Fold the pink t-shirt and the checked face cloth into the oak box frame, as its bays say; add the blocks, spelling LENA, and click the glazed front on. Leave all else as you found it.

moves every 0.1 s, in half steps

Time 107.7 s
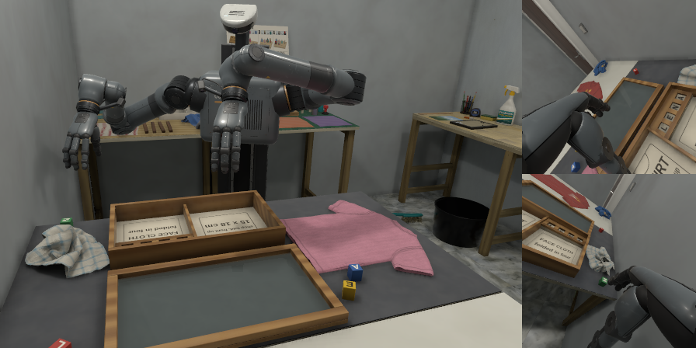C521 R382596528499600499496499400096t517487622i529606624m506607625r482607621e372593630 L487575474501600500504500600096t517513622i529394623m506393625r482393621e569539535

hold
R500496500 L500496500
R500488500e500488500 L500488500e500488500
R500476500e500474500 L500476500e500474500
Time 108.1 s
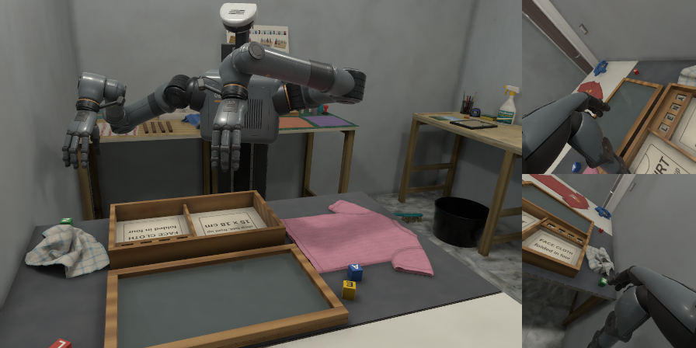C521 R382594528500600499496499400096t517487622i529606624m506607625r482607621e372592630 L487573473501600500504500600096t517513622i529394623m506393625r482393621e569538535

R500464500e500464500 L499464502e500464500
R501454502e499458498 L501454502e500458500
R501446502e497456495 L500448500e500454500
R500452500e499458498 L500452500e500456500
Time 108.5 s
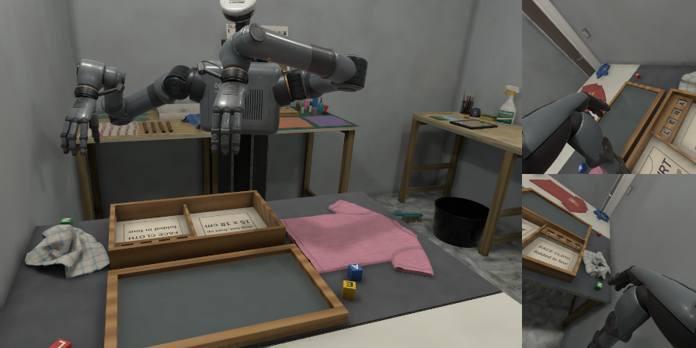C521 R382584528499600499495499400096t517487622i529606624m506607625r482607621e372584630 L487563474501600500504500600096t517513622i529394623m506393625r482393621e569529535

R501458498e500458500 L500458500e500460500
R500460500e499458502 L500460500e500460500
R500460500e500460500 L500460500e500460500
R500462500e502462501 L500462500e500460500
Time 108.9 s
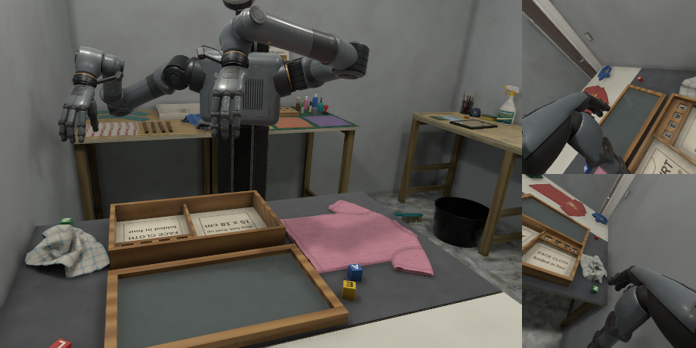C521 R382576528500600499495499400096t517487622i529606624m506607625r482607621e372575630 L487555474501600500504500600096t517513622i529394623m506393625r482393621e569520535

R500458500e500458500 L500456500e500458500
R500460500e499458502 L500460500e500460500
R500460500e500460500 L500460500e500460500
R500460500e502462501 L500462500e500460500
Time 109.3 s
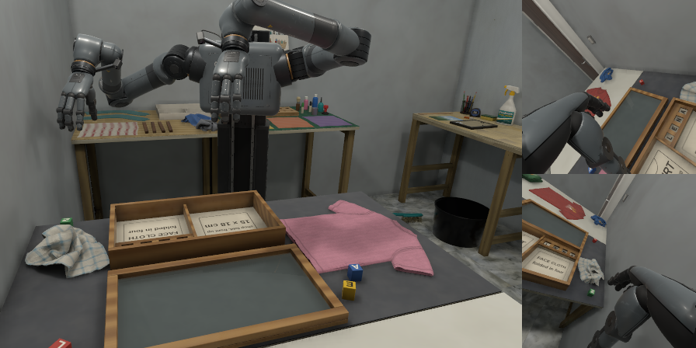C521 R382566528500600499496499400096t517487622i529606624m506607625r482607621e372566630 L487546474501600500504500600096t517513622i529394623m506393625r482393621e569511535

R500456500e500458500 L500456500e500456500
R500458500e499458502 L500458500e500458500
R500458500e500458500 L502458501e502460501
R500462500e501460502 L502462501e502460501
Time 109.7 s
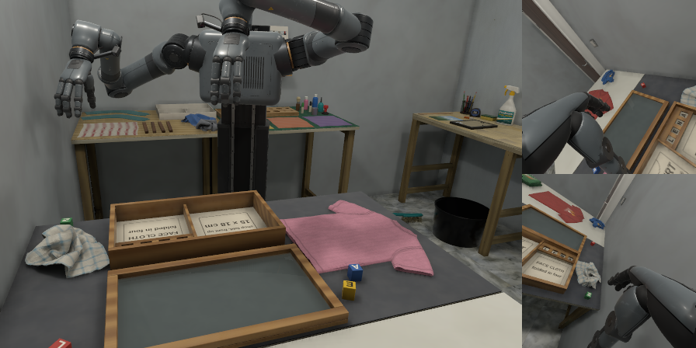C521 R382557528500600499496499400096t517487622i529606624m506607625r482607621e372557630 L487536474501600500504500600096t517513622i529394623m506393625r482393621e569502535

R502468501e503460505 L500468500e502462501
R501480502e502472507 L500480500e500472500
R499490502e501488502 L499492502
R500498500
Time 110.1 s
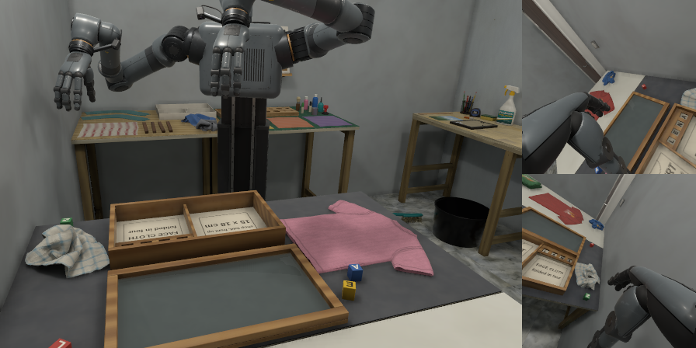C521 R382553528499600499496499400096t517487622i529606623m506607625r482607621e372551631 L487533474501600500504500600096t517513622i529394623m506393625r482393621e569496535

L500498500
hold
hold
B501500501
B507500509
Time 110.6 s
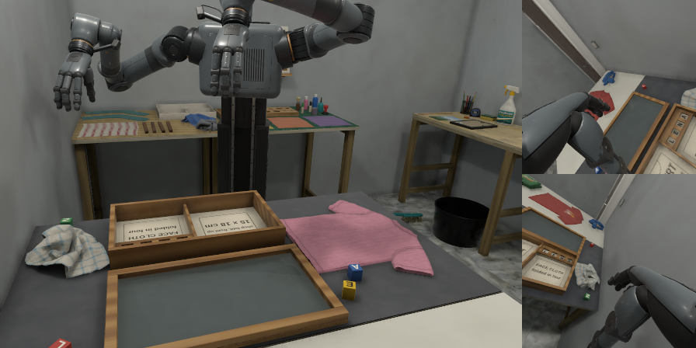C521 R382554528500600499496499400096t517487622i529606623m506607625r482607621e372551630 L487533474501600500504500600096t517513622i529394623m506393625r482393621e569496535

B517500524
B529501543
R506502487 L507506487 B540502557
R508502486 B547503565
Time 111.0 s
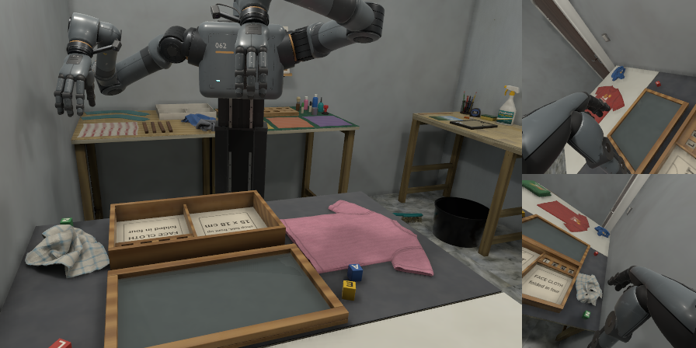C521 R390553511500600499504499400096t517487622i529606624m506607625r482607621e372551606 L499532466501600499496501600096t517513622i529394623m506393625r482393621e579496532

B550503568
B548503566
L500496506 B544503559
B536502548
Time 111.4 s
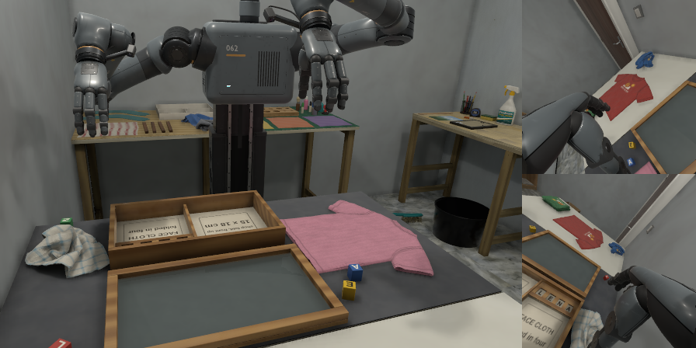C521 R417554471500600500524500403096t517487622i529606623m506607625r482607621e380551562 L534533448501600500476500597096t517513622i529394623m506393625r482393621e597496531

B526501533
R497498505 L495496505 B513501517
hold
R491496510 L489492510
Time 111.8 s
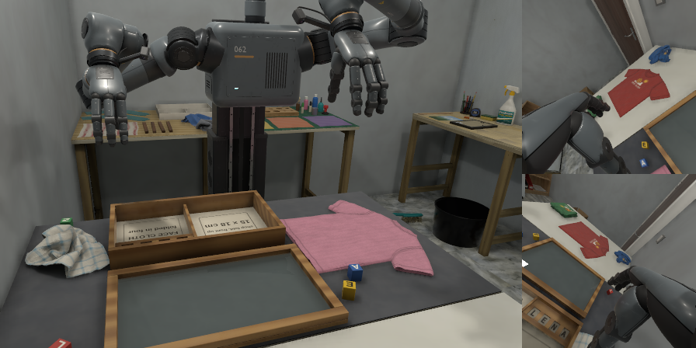C521 R432554455499600500533500405096t517487622i529606623m506607625r482607621e384551547 L550534443500600501467499594096t517513622i529394623m506393625r482393621e603496531

hold
L500500500
hold
hold
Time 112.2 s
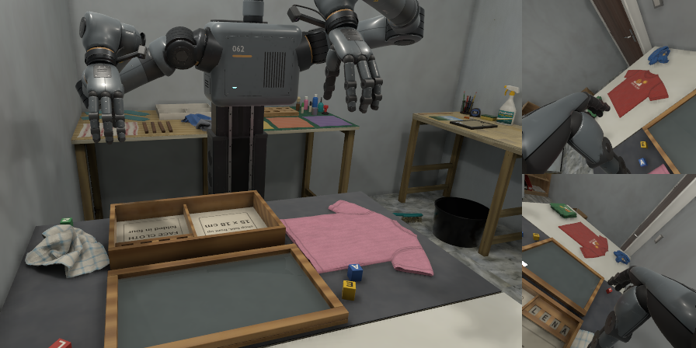C521 R430553457500600499532499405096t517487622i529606623m506607625r482607621e384551548 L548533444501600500468500595096t517513622i529394623m506393625r482393621e602496531

hold
hold
hold
B500500500
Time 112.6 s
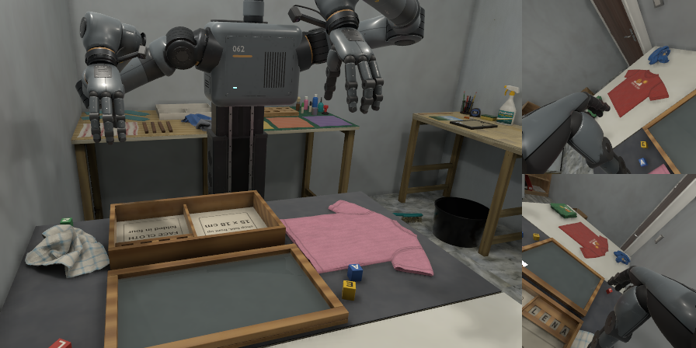C521 R430553457500600499532499405096t517487622i529606623m506607625r482607621e384551548 L548533445501600500467500595096t517513622i529394623m506393625r482393621e602496531

L501502498499500502500
L494504500500498506500
L482508504502496517500
L468510504501494529500e507510504
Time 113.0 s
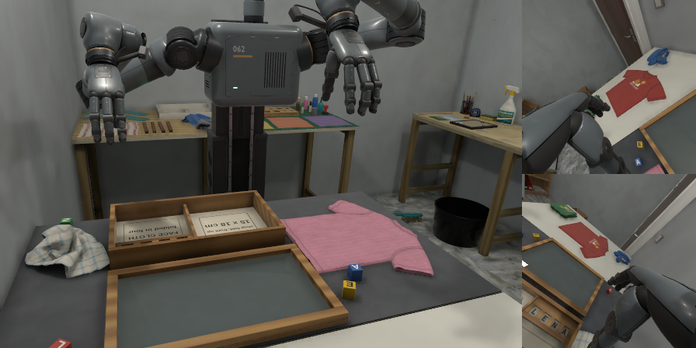C521 R431553456500600499532499405096t517487622i529606623m506607625r482607621e384551548 L547533444497600500467499594096t517513622i529394623m506393625r482393621e603497531

L458512503501490542500e511512507
L447512507505486553500e513518507
L440508507508480564500e514526508
L434496507511474575500e514530508
